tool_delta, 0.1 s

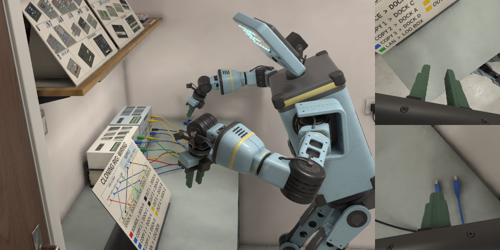R -31 834 2229, -42 87 28, 55 0 83, 0. L -12 677 1212, -16 96 24, 82 -1 57, 26. Base. Camera 900, -2 37 93, 100 5 0

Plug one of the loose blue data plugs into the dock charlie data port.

R493498512498500502501 L500500500 B500500500
